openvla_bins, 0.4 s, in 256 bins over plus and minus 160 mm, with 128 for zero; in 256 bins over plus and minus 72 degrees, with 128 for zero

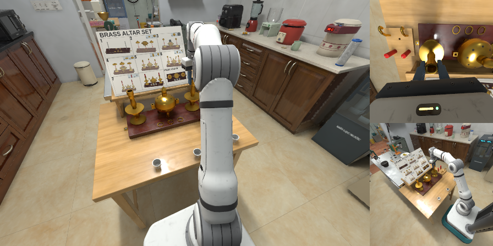R 44 -219 753, 0 73 68, -89 31 -33, 29. Base. Head -23 43. Camera 550, 0 -73 -68

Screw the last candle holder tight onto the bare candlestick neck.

128 128 128 128 137 137 103 128 128 128 128 128
